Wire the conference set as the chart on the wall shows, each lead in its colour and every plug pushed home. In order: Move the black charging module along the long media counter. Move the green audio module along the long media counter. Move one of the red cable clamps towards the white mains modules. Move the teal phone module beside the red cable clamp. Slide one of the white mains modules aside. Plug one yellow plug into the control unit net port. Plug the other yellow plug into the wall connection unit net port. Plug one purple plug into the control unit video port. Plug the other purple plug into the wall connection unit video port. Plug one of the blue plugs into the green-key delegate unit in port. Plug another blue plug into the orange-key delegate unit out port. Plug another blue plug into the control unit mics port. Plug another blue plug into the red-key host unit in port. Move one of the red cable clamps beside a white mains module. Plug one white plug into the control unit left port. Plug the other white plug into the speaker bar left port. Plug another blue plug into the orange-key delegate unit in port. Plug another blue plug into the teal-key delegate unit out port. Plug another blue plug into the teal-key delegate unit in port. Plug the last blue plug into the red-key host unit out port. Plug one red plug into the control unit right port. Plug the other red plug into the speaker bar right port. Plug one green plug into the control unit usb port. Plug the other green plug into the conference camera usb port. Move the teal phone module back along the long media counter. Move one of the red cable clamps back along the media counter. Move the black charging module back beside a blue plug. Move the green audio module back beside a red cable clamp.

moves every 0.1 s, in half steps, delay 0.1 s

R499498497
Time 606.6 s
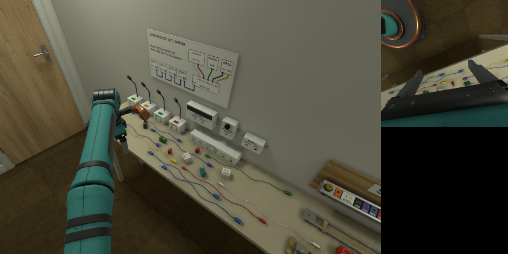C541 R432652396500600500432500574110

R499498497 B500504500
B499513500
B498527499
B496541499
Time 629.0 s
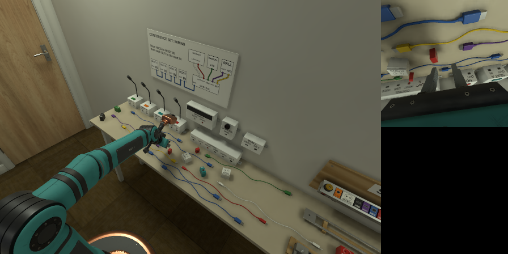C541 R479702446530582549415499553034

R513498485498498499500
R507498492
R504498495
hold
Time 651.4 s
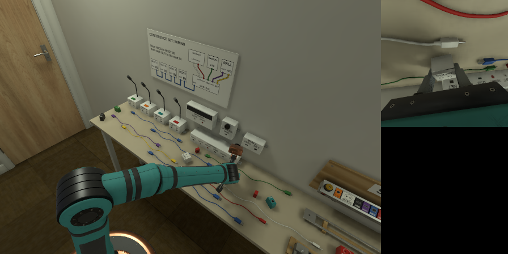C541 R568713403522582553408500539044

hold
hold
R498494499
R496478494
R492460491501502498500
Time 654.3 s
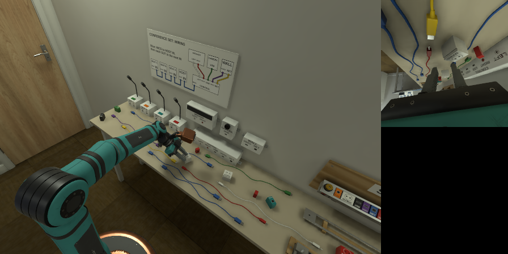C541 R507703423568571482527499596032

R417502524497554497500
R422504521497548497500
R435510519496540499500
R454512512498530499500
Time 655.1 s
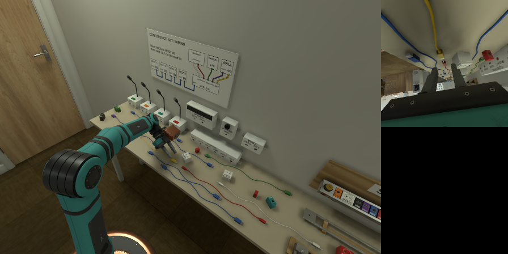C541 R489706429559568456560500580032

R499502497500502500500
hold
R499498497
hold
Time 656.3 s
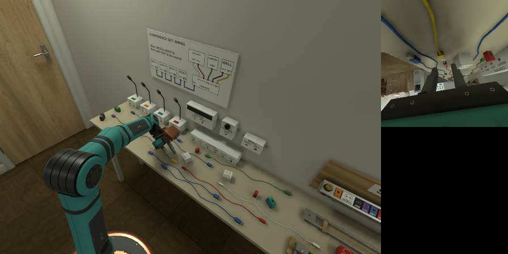C541 R489706429558568455561500579032

R512534481501502503500
R512544481
R511542485
R506536489
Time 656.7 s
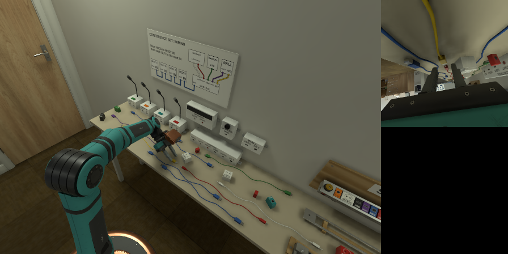C541 R491712426557568455562500579032

R502522494
R501512498
hold
hold
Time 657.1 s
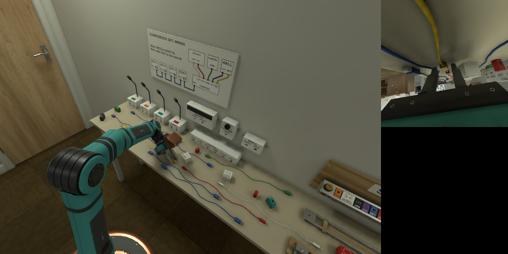C541 R491715426557568455562500579032

R499500497500500500467
hold
R499498497
hold
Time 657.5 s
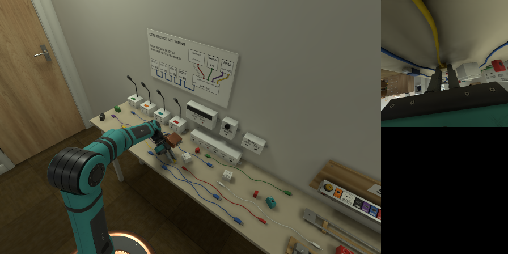C541 R491716426557568455562500579015

R501494498
R501480498
R501460496
R509430490500498500500
R521408481500494500500
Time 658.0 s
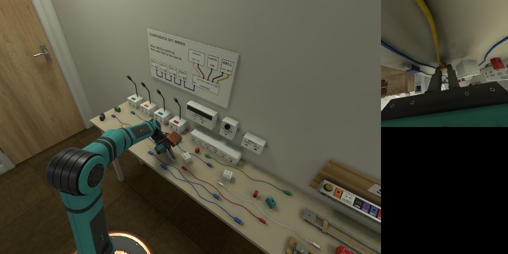C541 R491713426557568455562500579015

R545396466501488498500
R567396448501482498500
R586400435501478498500
R594404430501476498500
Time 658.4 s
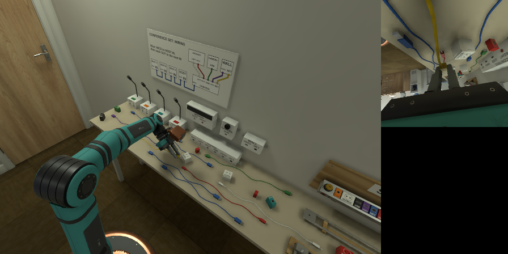C541 R498698421560568458557500582015

R599406427501474498500
R600408425501472498500
R602410426501470498500
R602414424501468498500
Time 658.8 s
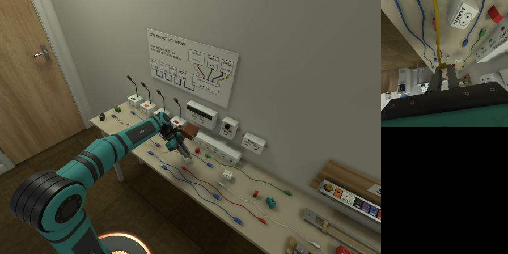C541 R513685410565569467545500589015

R604422426501464498500
R605432429501458498500
R601450436501452498500
R594466444501448498500
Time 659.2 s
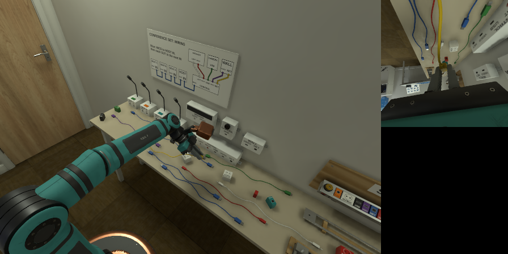C541 R529673400569569480528500596015

R584484454501448498500
R575498463501446498500
R569510474503446499500
R564518483503446499500
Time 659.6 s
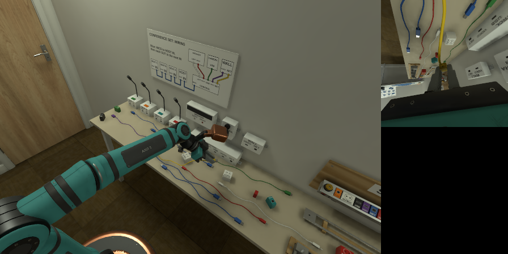C541 R542671393572569499501501600015

R560528496503446499500
R556534508503448499500
R554542522501448498500
R552550534501448498500
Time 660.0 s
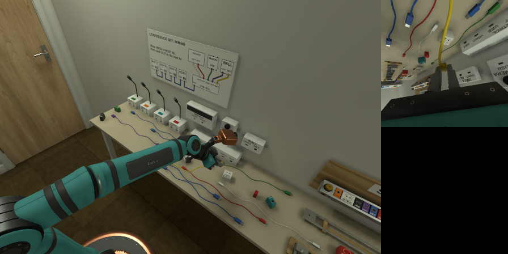C541 R551675392570569519473500596015

R549560550501446498500
R547568562503446499500
R544572571503448499500
R544576577503450499500
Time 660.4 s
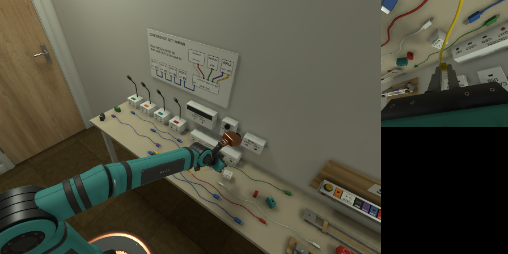C541 R559685400562569538447500585015

R543582581503450499500
R541588582503450499500
R534592570503458499500
R528592557502468501500
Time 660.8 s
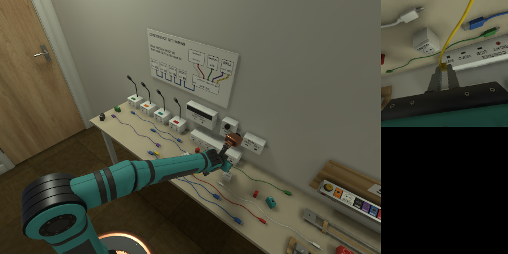C541 R565697412550569553427500569015

R517576537
R510556522
R505534510
R501518504
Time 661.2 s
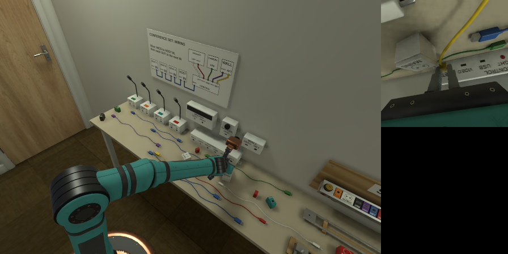C541 R569709418544568558421500561015

R499510502
R499506502
hold
hold
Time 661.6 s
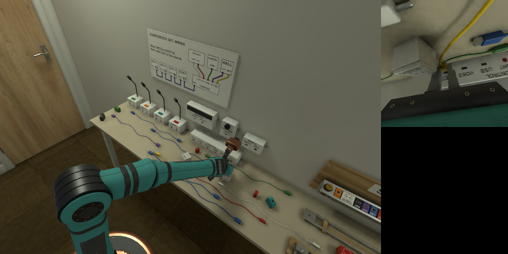C541 R569711418544568558420500561015

R498498499
hold
hold
hold
hold
R497498501
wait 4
